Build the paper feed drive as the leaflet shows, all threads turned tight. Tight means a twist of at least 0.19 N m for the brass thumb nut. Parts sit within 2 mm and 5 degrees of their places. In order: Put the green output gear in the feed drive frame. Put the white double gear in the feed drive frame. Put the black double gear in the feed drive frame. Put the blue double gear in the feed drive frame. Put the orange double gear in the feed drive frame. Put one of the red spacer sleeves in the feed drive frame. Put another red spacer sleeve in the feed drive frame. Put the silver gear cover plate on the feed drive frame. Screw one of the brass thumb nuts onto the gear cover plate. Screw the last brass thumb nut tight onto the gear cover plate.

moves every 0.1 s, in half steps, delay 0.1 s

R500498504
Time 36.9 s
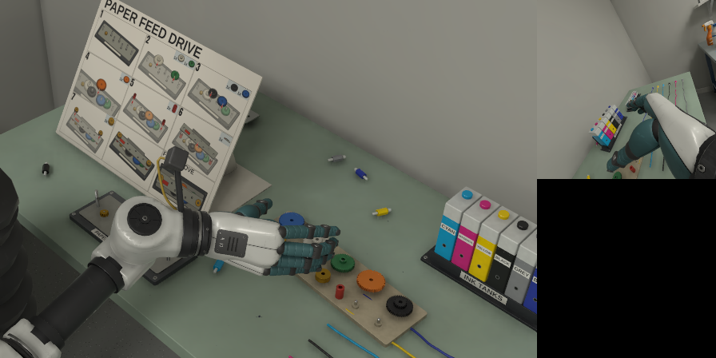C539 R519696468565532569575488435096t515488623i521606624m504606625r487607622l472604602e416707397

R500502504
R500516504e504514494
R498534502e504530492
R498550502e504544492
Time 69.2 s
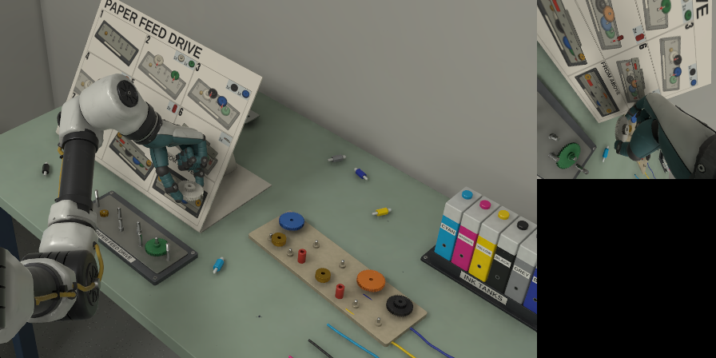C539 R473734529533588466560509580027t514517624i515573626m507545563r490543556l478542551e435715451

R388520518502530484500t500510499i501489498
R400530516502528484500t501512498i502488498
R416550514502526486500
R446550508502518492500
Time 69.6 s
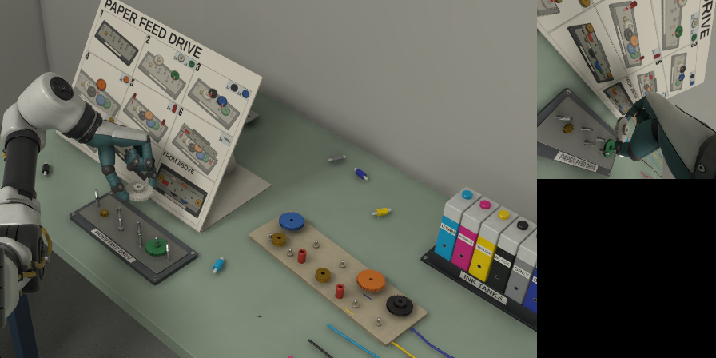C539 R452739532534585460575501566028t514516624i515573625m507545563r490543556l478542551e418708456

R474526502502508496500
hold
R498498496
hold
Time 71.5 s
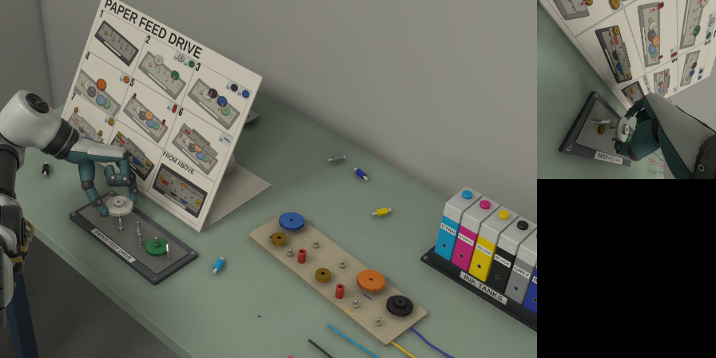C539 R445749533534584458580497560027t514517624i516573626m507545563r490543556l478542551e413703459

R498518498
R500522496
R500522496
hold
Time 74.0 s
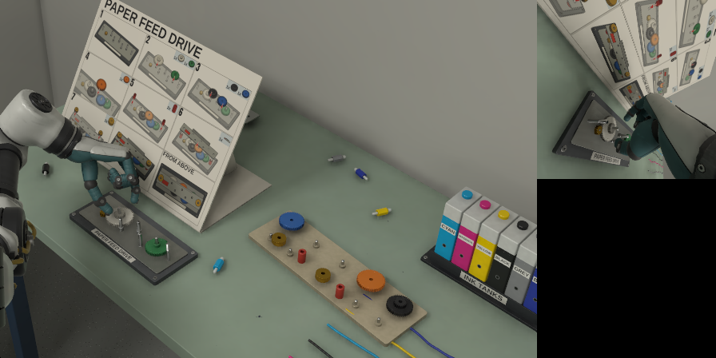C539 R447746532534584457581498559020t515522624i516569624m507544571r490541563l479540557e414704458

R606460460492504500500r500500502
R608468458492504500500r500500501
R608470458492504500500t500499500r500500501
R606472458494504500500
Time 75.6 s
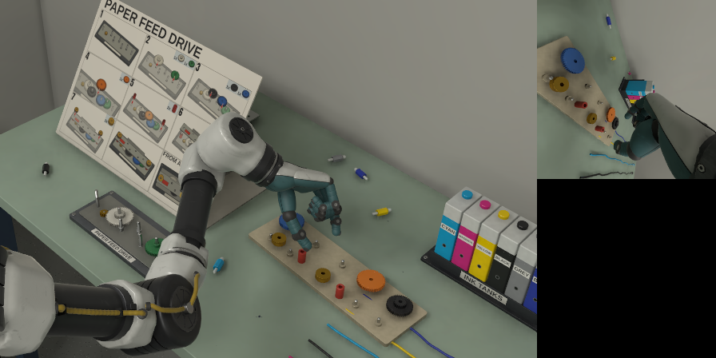C539 R537734498540574447579500561029t515516625i515577625m507544575r490540566l478539559e475712433

R604516448498494494500
R602520450498494494500
R600526450498494494500
R578532460500496494500
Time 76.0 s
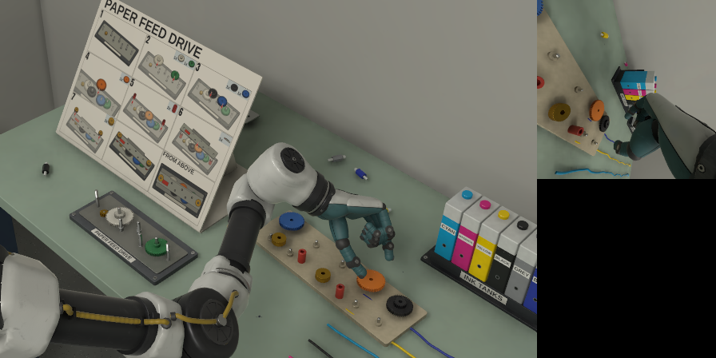C539 R555738490545572447577499564029t515516625i515577625m507544575r490540566l478539559e484709426

R542538476
R512532490500498498500
R498516498
hold
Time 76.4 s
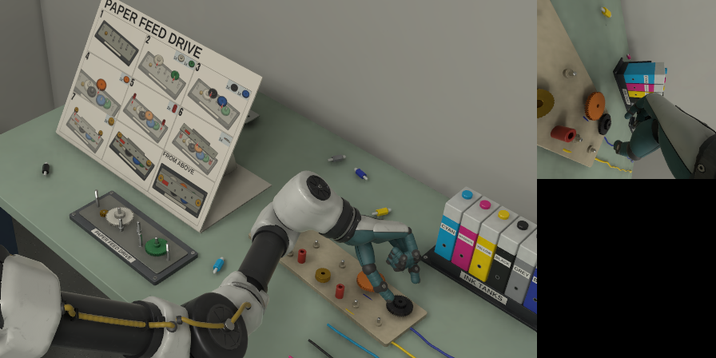C539 R564745485547571447576498565029t515516625i515577625m507544575r490540566l478539559e486708423

hold
hold
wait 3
R500512500
R502528502
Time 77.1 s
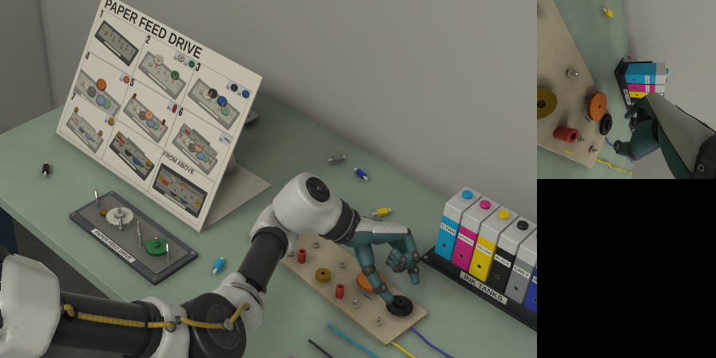C539 R564746486547571447576497565029t515516625i515577625m507544575r490540566l478539559e486708423

R500534500
R498526500
R498522498
R498518498
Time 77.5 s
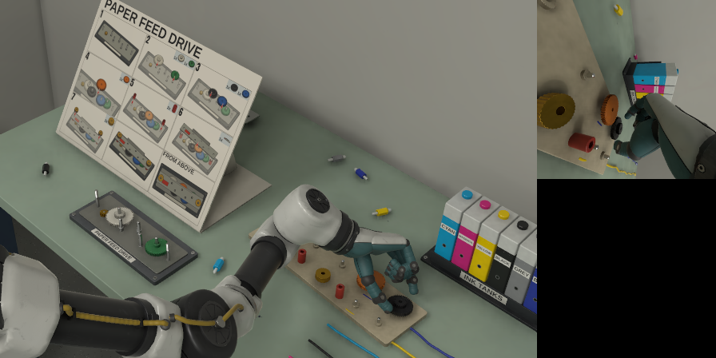C539 R564753486547571447576498565029t515516625i515577625m507544575r490540566l478539559e483709426

R498510498
R498506496
R498502496
hold
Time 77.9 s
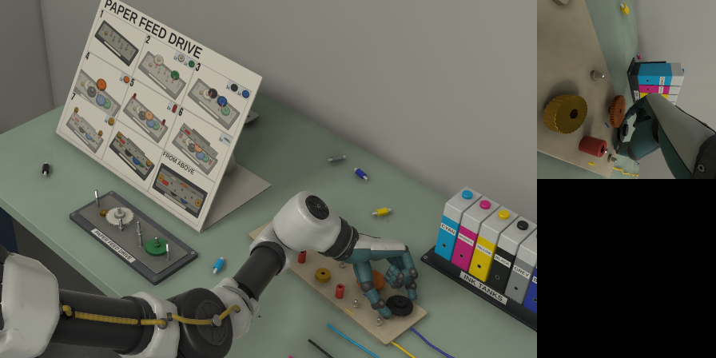C539 R565755486547571447576497565029t515516625i515577625m507544575r490540566l478539559e482710427

hold
hold
Rt501505500i500495500
hold
Rt501505500i500495500
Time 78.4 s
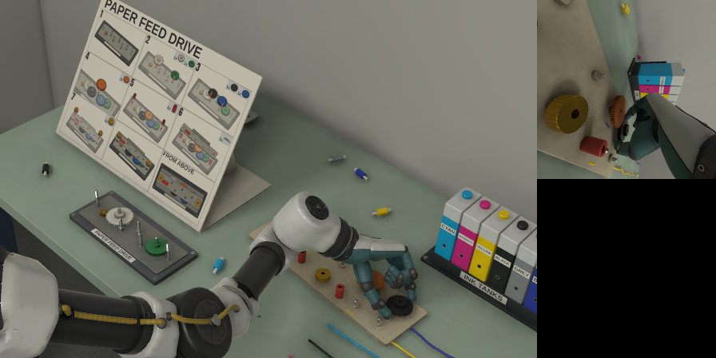C539 R564756486547571447576498565026t514518625i515573625m507544575r490540566l478539559e482710427

Rt501505500i500495500
Rt501503500i500497500
Rt502508499i501494499m500500498r500500498l501500499
Rt502512498i501490498m500500497r500500497l501500497
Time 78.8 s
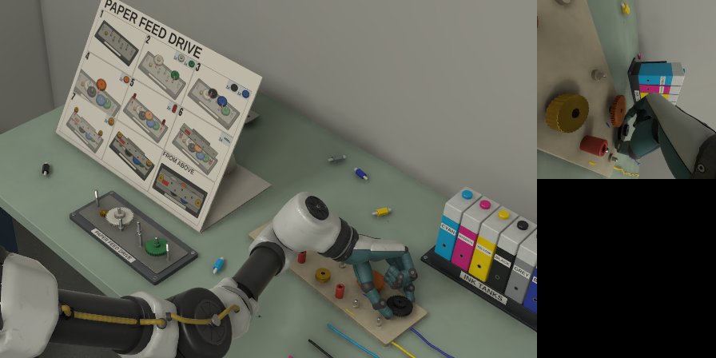C539 R564756486547571447576498565024t514518625i515572626m507544575r490540566l478539559e482710427

Rt502513497i501489497m500500497
Rt502514497i501488497m500500497r500500497l501500497
Rm500500497r500500497
Rt503510499i501492499m500500497l500500498
Rt502508499i500493499m500500497r500500497l500500498
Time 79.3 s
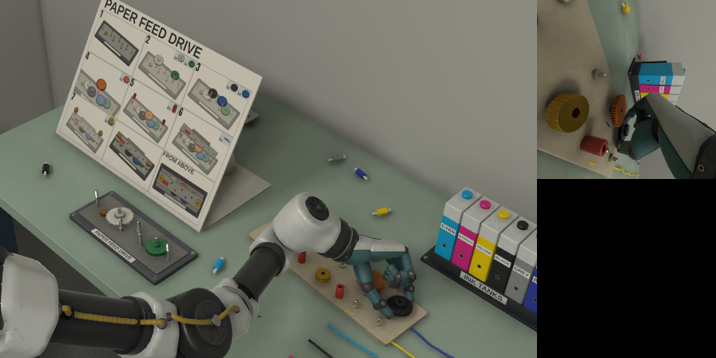C539 R564756486547571447576498565023t513520624i515570625m507544570r490540561l479539555e482710427

Rt502507499i500495499m500500497l500501498
Rm500500497r500501498
Ri501494499m500500499l500501500
Rt502509499i501492499m500500499r499502499l500501500
Rt502510499i501491499
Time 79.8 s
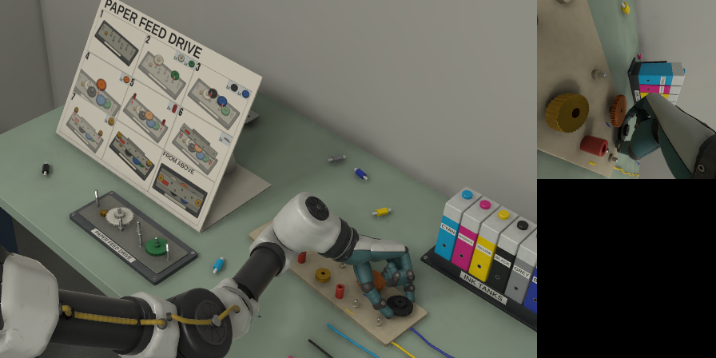C539 R564756486547571447576498565023t513520624i515571625m507544566r490541559l479540553e482710427

Rt502509499i501492499m500501498r500501499l500501499
Rt502507499i500494499m500500499
R498496498m500500501r500500501l501500500
Ri501494499l500499501
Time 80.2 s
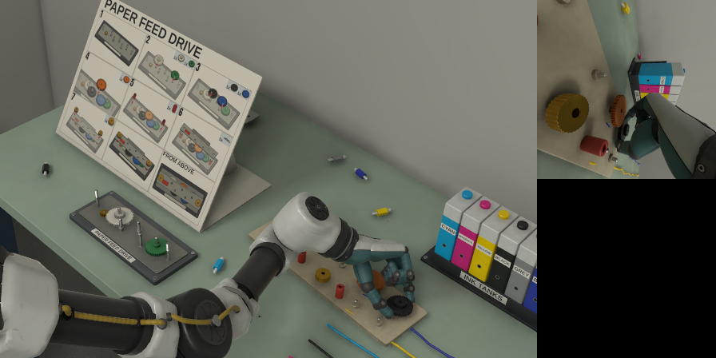C539 R564756486547571447576498565023t513520624i515571626m507545564r490542558l478541552e482710427

R496490498t502509499i501493499
R496480498t502510498i501491498m500500499r500500499
R498456498t501509499i501492499r500501498l500501499
R498426498t501507499i501494499r500500499
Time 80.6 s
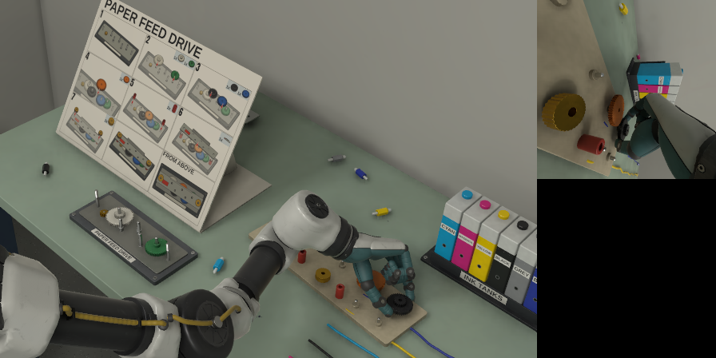C539 R564754486547571447576498565023t514520624i515571626m507544565r490542558l478540553e482710427

R498424498m500500501l501500500
R498454498t500506499r500500501l501499501
Rr500500501
R498496498
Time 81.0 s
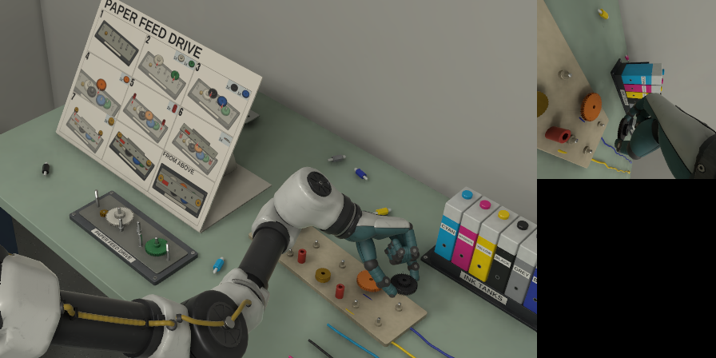C539 R564743486547571448576497565023t515520624i515571626m507544566r490542558l479541553e487707424

hold
B501501500
B504509501
B510523501
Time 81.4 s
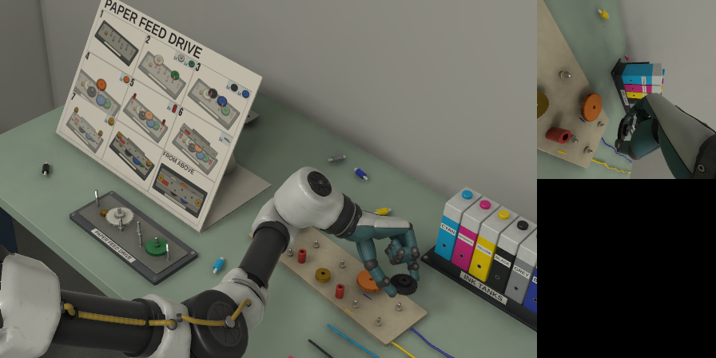C539 R564743486547571448576498565023t514520624i515571626m507544566r490542559l479540553e486707424

B516536502
B520542502
R490492502500500498500 B519540503
B513528502
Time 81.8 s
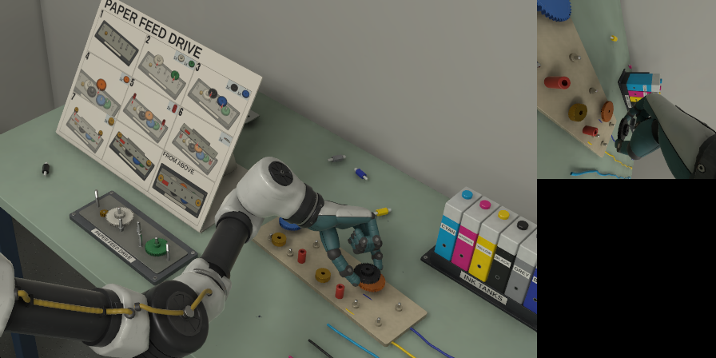C539 R547742492548571448576497565023t514520624i515571626m507544566r490542559l479540553e473707428

B505513501
hold
hold
hold
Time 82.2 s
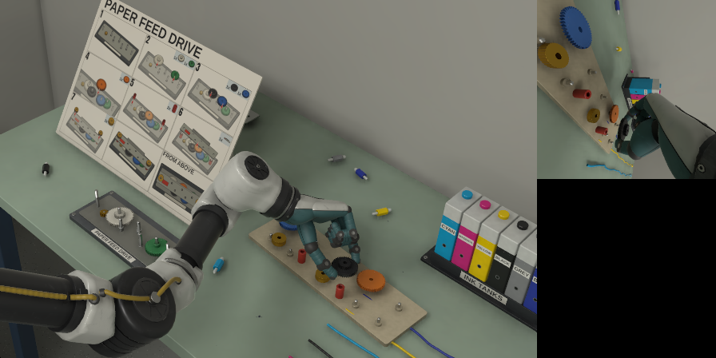C539 R542744494548571448576497565023t514520624i515571626m507544566r490542559l479540553e465707431

hold
hold
R492492500
hold
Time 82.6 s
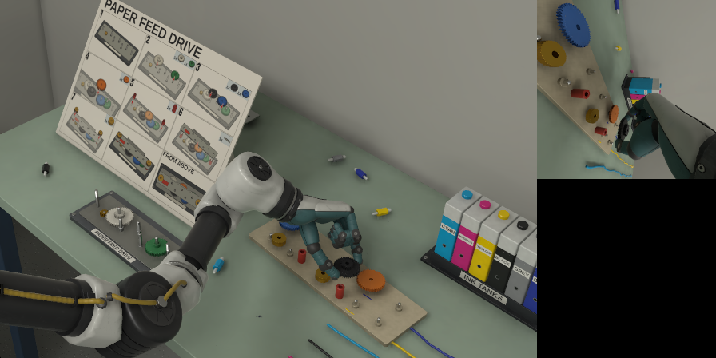C539 R542743495548571448575497566023t514520624i515571626m507544566r490542559l479540553e465707431

hold
R456496512500502500500
R412492528500504500500
R384492538500504500500t499507499i501493498m500500501
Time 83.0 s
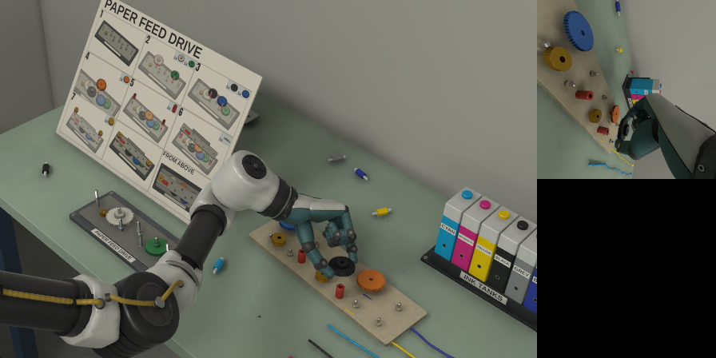C539 R537743496547571448576497565023t514520624i515571626m507544566r490542559l479540553e464708431

R386490536500506500500t499508499i501492498
R386492536500506500500t500510499i501491498m500500499r500500499l500501499
R390494536500506500500t501511498i501490498m500500498r500501498
R388494536500506500500t501512498i501489498m500500497l500501498
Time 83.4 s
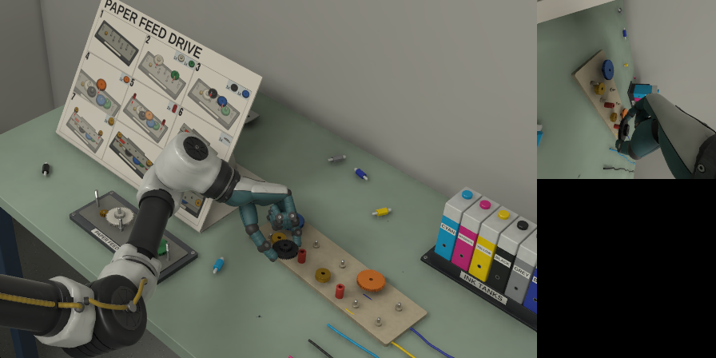C539 R514742504546571446578497562023t513520624i515571625m507544566r490542558l478541553e453715437

R390494536498506500500t501508499i501492499
R388492536500506500500t501507499i501493499
R388492536500506500500t501506499i501494499m500500501r500500501l500499501
R388494534500506500500m500500502r500499502
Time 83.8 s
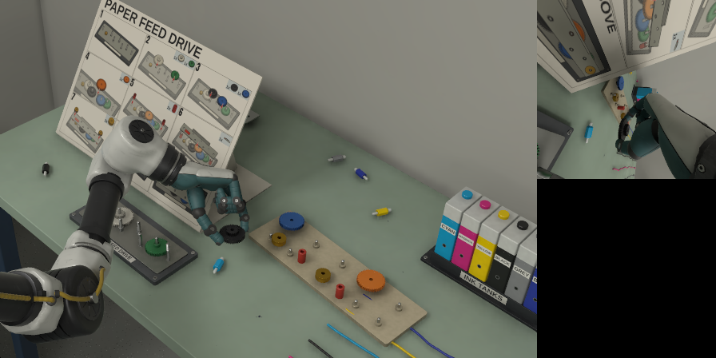C539 R492742511543571444581497559023t513520624i515571625m507544564r490543557l478542551e438718445

R390494534498506500500l501499502
R392494534500506500500m500500502
R390492536t501507499
R388494536500504502500
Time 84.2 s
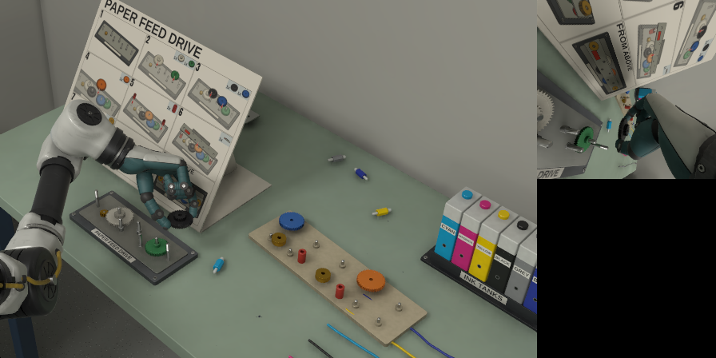C539 R470741518541571443583497556023t513520624i515571625m507544566r490542559l479540553e422718453

R392498534500506502500
R406518530500506500500
R426536522500504500500t502509499i501492499
R456532512t502510499i501491498m500500499r500500499l500501499
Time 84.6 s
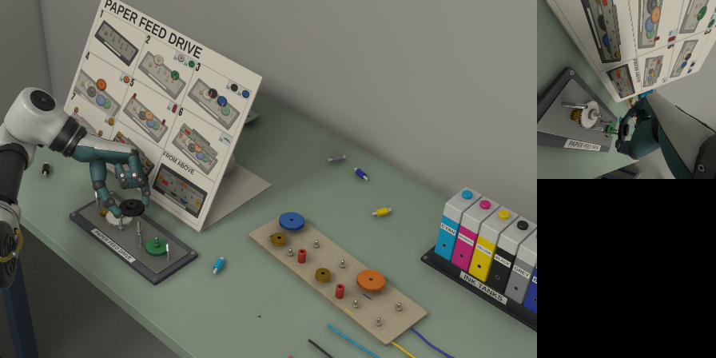C539 R450743525539571441585497553023t513520624i515571625m507544567r490542559l479540553e407712460

R482512502t501508499i500492499
R498498498t501509499i501491498m500500498r500501498
Rt500506499i500494499m500500499r500500499
Ri501494499r499500500l500500501
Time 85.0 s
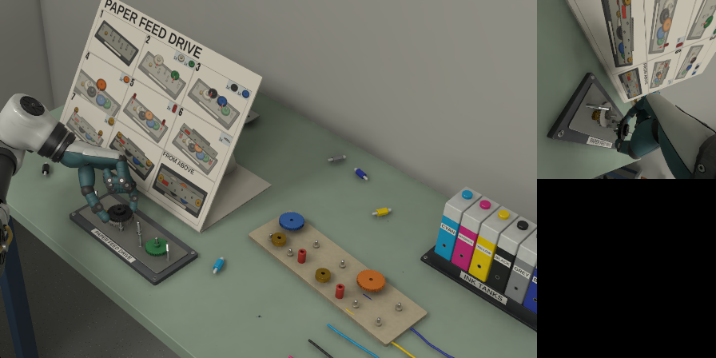C539 R446747526539571441585498553023t514520625i515571625m507544565r490542557l479541552e404710462

Rm500500501r500500501
Rt501507499m500500502l500499501
hold
hold
R498502498
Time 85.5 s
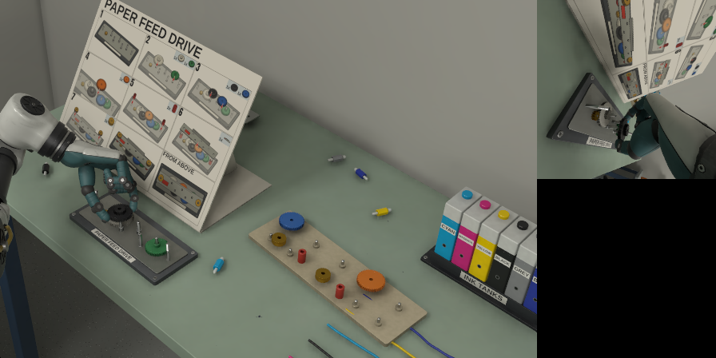C539 R446747526539571441585498553023t514519625i515571626m507544567r490542559l478540553e404710462

R498508498
R498508498
hold
hold
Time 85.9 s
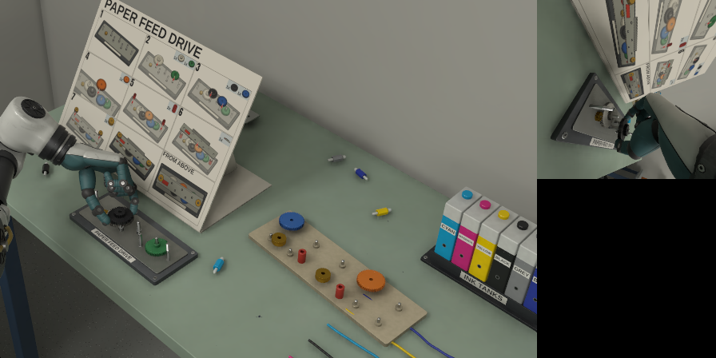C539 R446748526539571441585498553023t514519625i515571626m507544567r490542559l478540553e404710462

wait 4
R500500496
R500506496
R500512496
R498516498
R498518498
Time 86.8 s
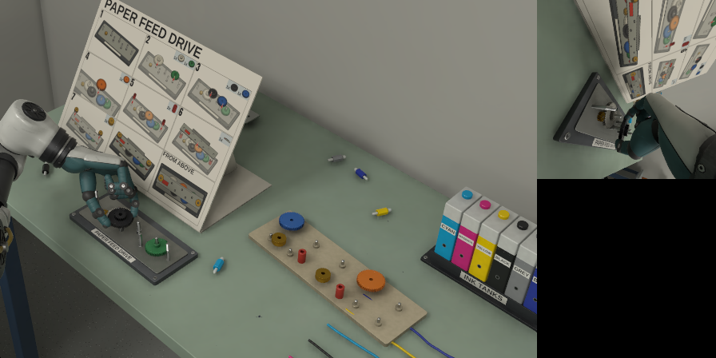C539 R446750526539571441585498553023t514519625i515571626m507544567r490542559l478540553e404711462

R498516498
R498508498
hold
hold
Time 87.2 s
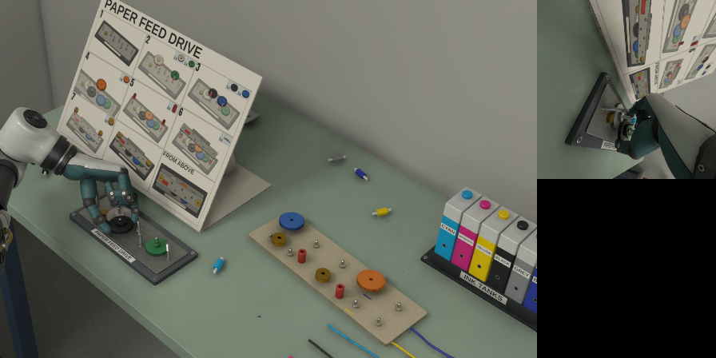C539 R446754526539571441585498553023t514519625i515571626m507544567r490542559l478540553e403710462

hold
hold
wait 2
Rt500503500i500497500
Rt500499500i500499500
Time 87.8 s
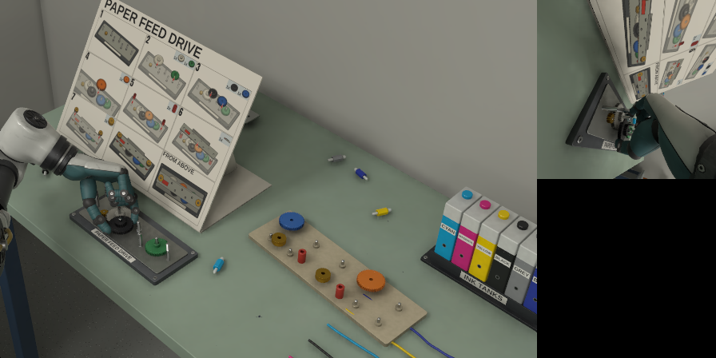C539 R446754526539571441585498553023t514519625i515571626m507544567r490542559l478540553e403710462

Rt500498500i500502500
Rt500496500i500504500
hold
Rt500499500i500503500m500500502r500499501l500500501
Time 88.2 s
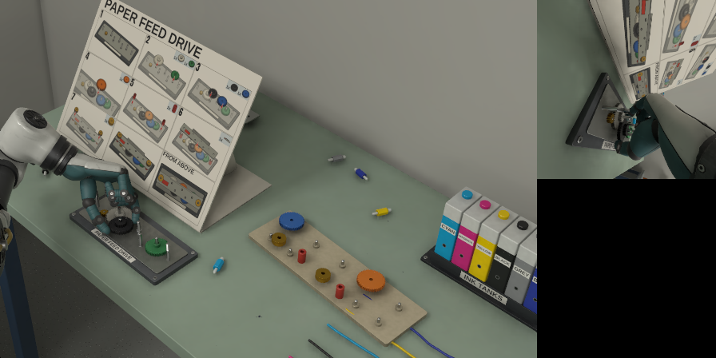C539 R446754526539571441585498553028t514516625i515574626m507544567r490542559l478540553e403710462

Rt501501500m500499504r500500503l500499503
Rm500499505r499501504l501499504
Rm500500505r499500503l501499504
hold
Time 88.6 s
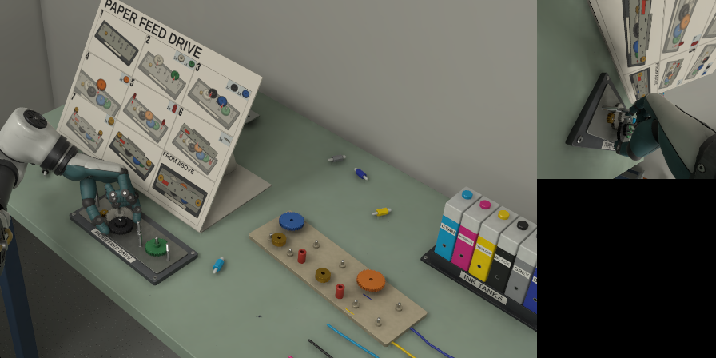C539 R446754526539571441585498553028t515516625i515576626m507543571r490542562l479539557e403710462

R500482496t501499500i500502500r500500502l500500502
R500456496r500500502
R516444490500492500500t500499500
R544448478500480500500r500499501
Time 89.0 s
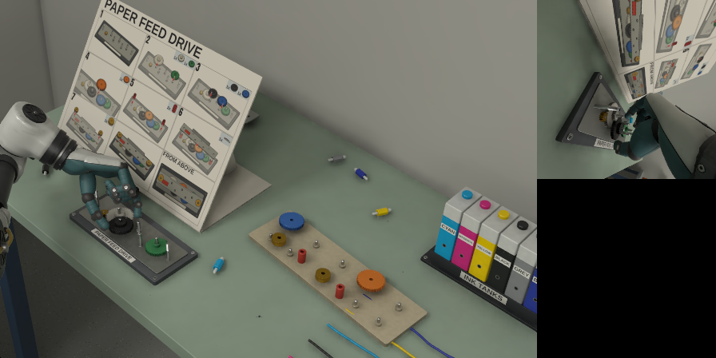C539 R447747526539571442584498554030t515516625i515578626m507544574r490542565l478539559e404712461

R572464464500470498500
R586476460500464498500
R592488458500462500500r500499501
R592490458500462500500
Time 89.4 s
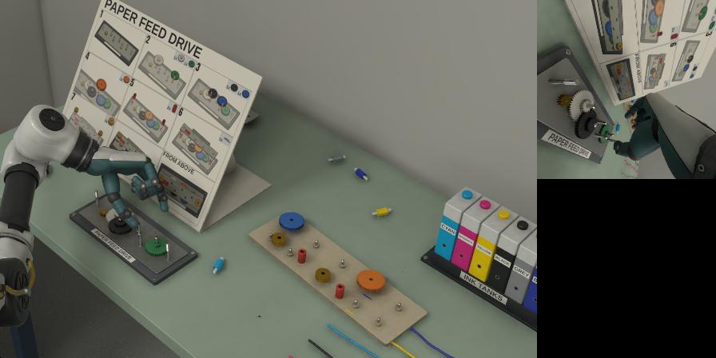C539 R462743520550571451572497570030t515516625i515578626m507544574r490541565l478539559e413721451

R594492456500462500500
R592490456500462498500
R594490456500462498500
R594490456500462500500
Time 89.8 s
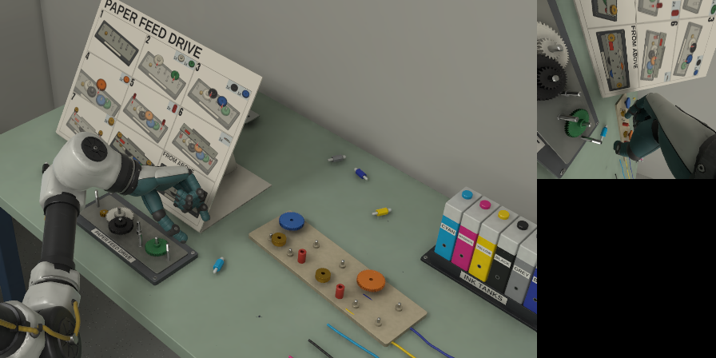C539 R481742513562571466551497586030t515516625i515578626m507544574r490540566l478539559e432728434

R596492460500464500500
R598490470500464500500
R592488492500462500500
R582486528500462500500
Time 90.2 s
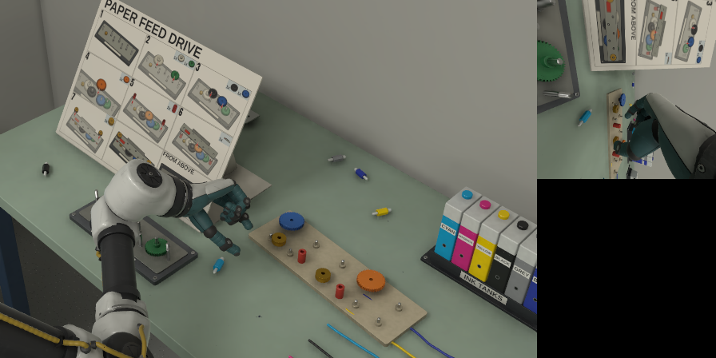C539 R503741507569570485524498597030t515516625i515578626m507544574r490540566l478539559e466714411

R570488558502462502500
R558488580502462502500
R548490586500462500500
R544498590500462500500
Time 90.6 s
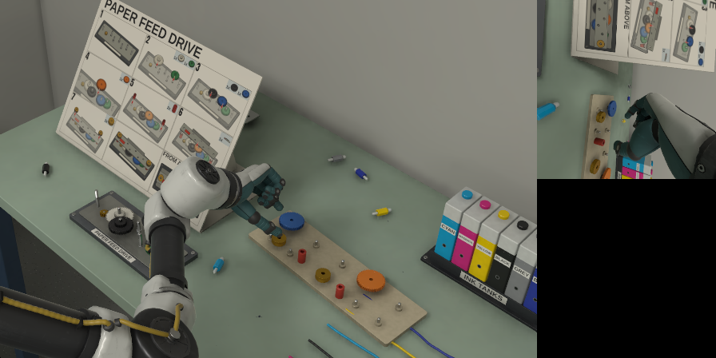C539 R515739519570571501501498600030t515516625i515578626m507544574r490540566l478539559e472707414

R538510576502468500500
R520522544502480498500
R504528516502490498500
R496518500
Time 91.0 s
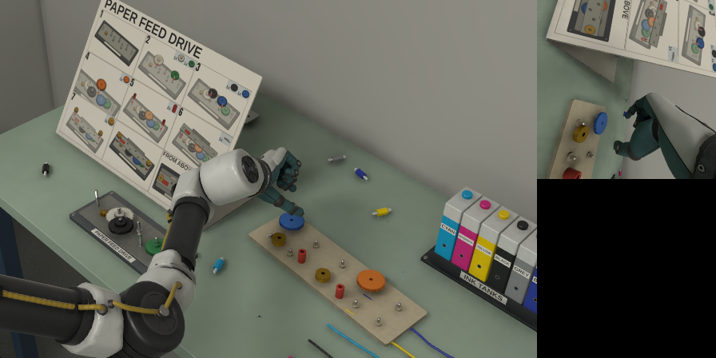C539 R522742532569571514483498598030t515516625i515578626m507544574r490540566l478539559e466708427

hold
hold
hold
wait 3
R494512498
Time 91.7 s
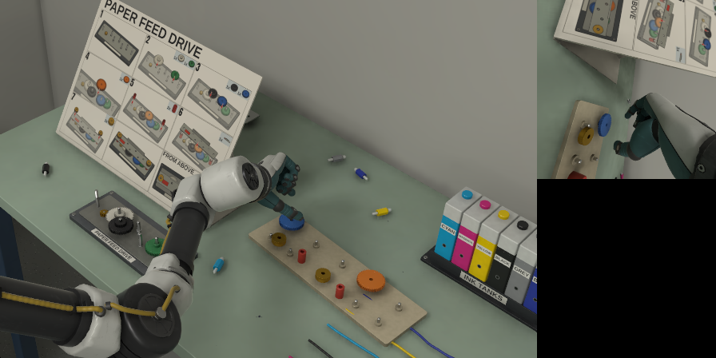C539 R521744532569571515482497598030t515516625i515578626m507544574r490540566l478539559e465709427

R492528496
R492534496
R496528498
R496522498
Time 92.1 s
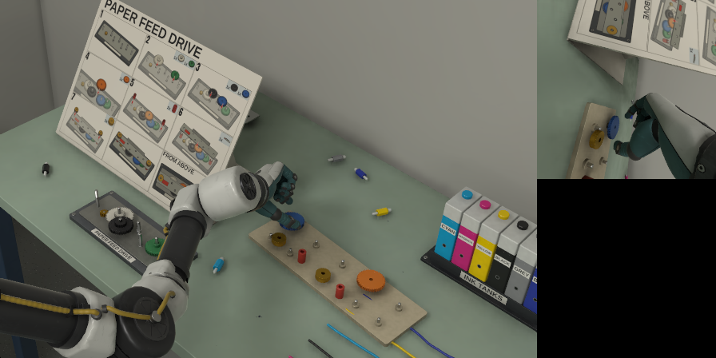C539 R521750532569571515482497598030t515516625i515578626m507544574r490540566l478539559e463711427

R496518498
R498512498
R498508498
R498502498
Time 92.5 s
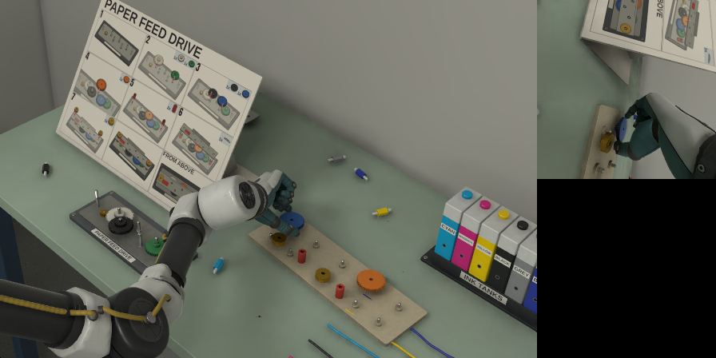C539 R520754532569571515482497598030t515516625i515578626m507544574r490540566l478539559e461712428

hold
hold
Rt500506500i500494500
hold
Ri500494500
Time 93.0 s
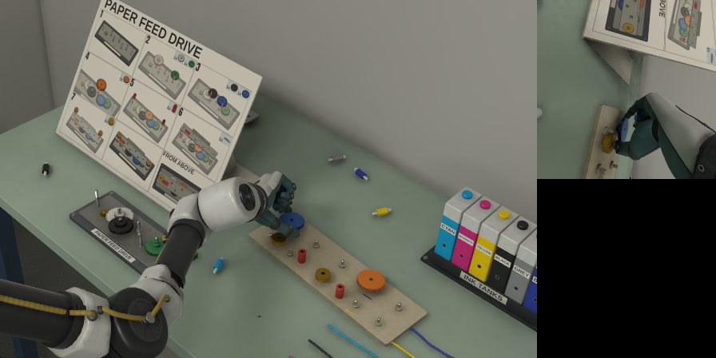C539 R520754532569571515482497598026t515518625i515575626m507544574r490540566l478539559e461713429

Rt500501499i500498499
Rt500505499i500494499r500500499
Rt501510498i501490498m500500497r500500497l501500497
Rt501513498i501488498
R498484498m500500497r500500497
R498466498i501488498m500500497r500500497l501501498
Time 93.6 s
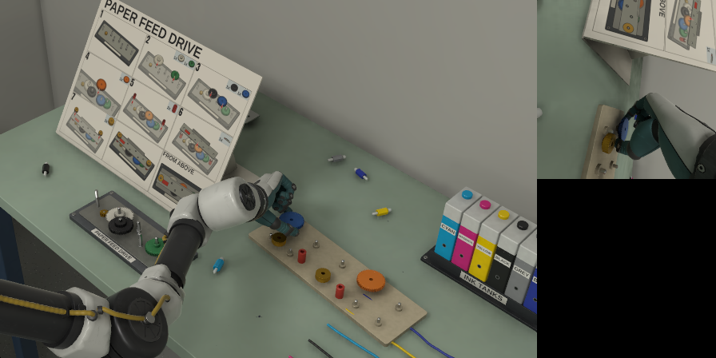C539 R520754532569571515482497598024t515520624i515572625m507544571r490540564l479539557e461713429

R492444488500506500500m500500497l501501498
R484428468498518500500m500500497r500500497l500500498
R462432456498530500500m500500497l500500498
R432454452500536500500t500512498m500500497r500501497l500500498
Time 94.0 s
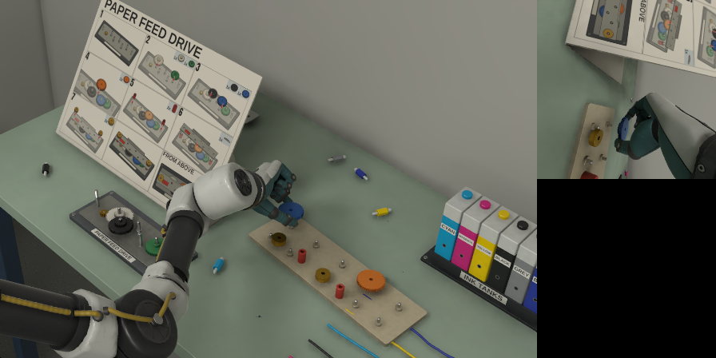C539 R519745530570571511487498599023t515520624i515572626m507544568r490540561l479540555e465710425

R406480458500540500500
R390490474500542500500m500500497r500501498l500501498
R384494488500542500500
R380494494500542500500
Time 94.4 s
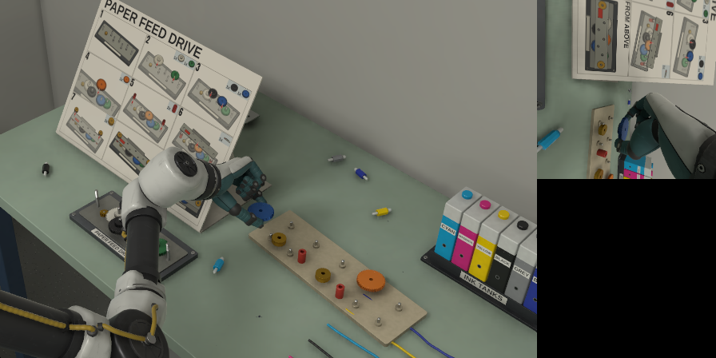C539 R504740521570571493512497599023t515520624i515572626m507544565r490541558l479540552e459717422

R382494494498542500500m500501499r500501499l500501499
R384494496498542500500
R384494494498542500500
R384496494500542500500
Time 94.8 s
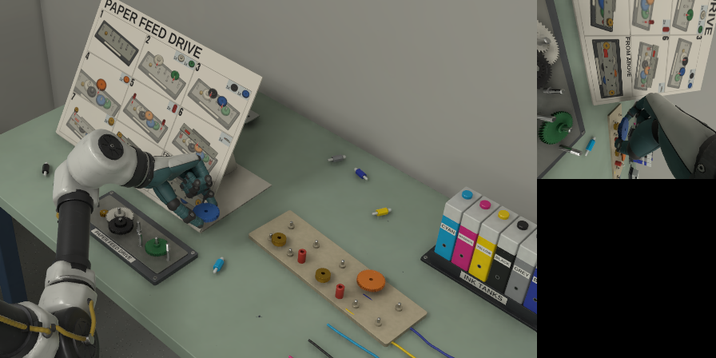C539 R480739519565571473540497591024t515520624i515572626m507545563r490542557l478542551e435727434

R394508494500538498500
R408530494500534498500
R438536494498524500500
R470520496
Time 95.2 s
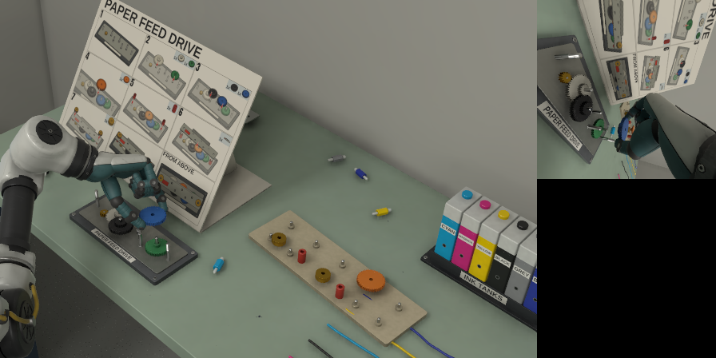C539 R457743517555571456565497576024t515520624i515572626m507545562r490542556l478542551e411727443

R494502498500504500500
hold
hold
hold
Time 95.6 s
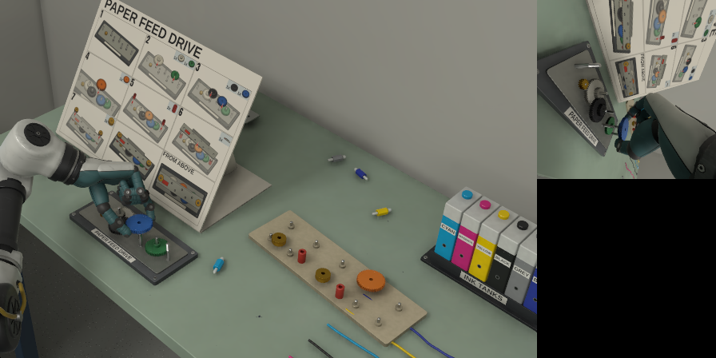C539 R455745517554571454567497574024t515520624i515572626m507545562r490542556l478542551e411726444

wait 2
R498506498
R498512498
R498510496
hold
